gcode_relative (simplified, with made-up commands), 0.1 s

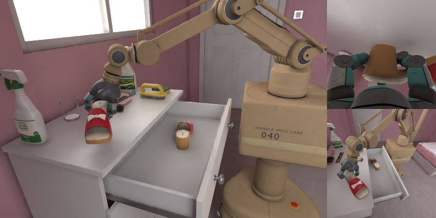R 487 -679 240, 19 -38 -91, 96 28 9, 56, tips 0 -40 118, 32 19 118, -34 19 118. Camera 1072 -171 534, -85 -36 -38, -37 93 -5

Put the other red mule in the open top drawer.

G91 G1 X-5.1 Y23.3 Z0.8 A0.0 B0.0 C0.0 S41.6
